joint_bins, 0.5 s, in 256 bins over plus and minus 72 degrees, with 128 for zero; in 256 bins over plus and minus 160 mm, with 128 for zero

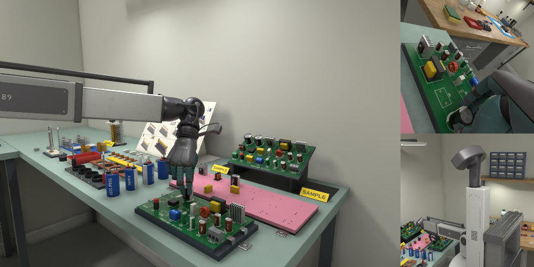R joints 16 83 181 -30 -105 125, 604 -257 42, 1 -1 -100, -80 -60 0, 23, tips 14 28 121, 24 66 123, 6 66 122, -8 28 65, -17 31 56. Torso joints 692. Base. Camera 204 -771 312, 64 74 -18, 76 -65 0

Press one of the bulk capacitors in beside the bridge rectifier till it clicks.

128 127 129 128 129 128 18 131 144 119 127 118 125 127 120 125 128 128 128 128 128 129 128 128 128 128
